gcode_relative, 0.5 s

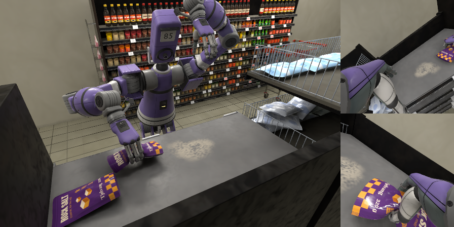R 544 -309 46, 15 10 -98, 98 14 16, 34, tips 15 15 124, 20 66 126, 4 63 124, -13 65 122. L 349 67 319, 0 0 -100, -100 0 0, 96, tips 15 12 123, 21 -106 124, 4 -106 125, -13 -107 122. Camera 1065 -405 516, -79 35 -50, 42 91 -2

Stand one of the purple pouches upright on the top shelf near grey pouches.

T1 G91 G1 X13.5 Y92.3 Z62.9 A-18.2 B-11.9 C16.4 S22.3
T1 M100 (thumb) 0.2 -4.5 -0.4
T1 M100 (index) 0.1 2.1 0.2
T1 M100 (middle) 0.0 0.7 1.1
T1 M100 (ring) -0.1 1.0 -0.3
